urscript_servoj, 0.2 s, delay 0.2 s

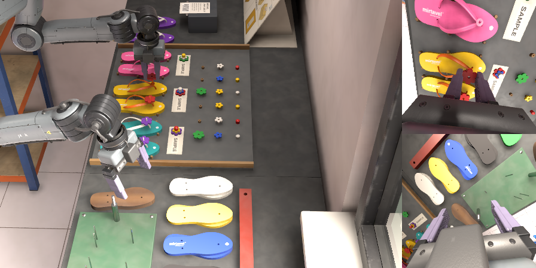R joints 18 -6 -16 97 0 -101 17, 545 -89 1005, 23 8 -97, 1 -100 -8, 94. L joints -19 -8 28 120 14 -100 -105, 262 405 885, 0 0 -100, 88 47 0, 29. Torso joints 548. Base. Camera 1195 -847 2080, -37 62 -69, 87 50 -1
servoj([0.3102, -0.0973, -0.2854, 1.6911, 0.0063, -1.7659, 0.2957]) # right
rq_move(0) # right
servoj([-0.3322, -0.1343, 0.4901, 2.0959, 0.2485, -1.7425, -1.8357]) # left
rq_move(177) # left
set_torso([0.548])
set_base([0.000, 0.000, 0.0000])

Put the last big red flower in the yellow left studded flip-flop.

servoj([-0.3288, -0.1431, 0.4960, 2.0695, 0.2463, -1.7146, -1.8435]) # left
rq_move(190) # left
set_base([0.000, 0.000, 0.0001])
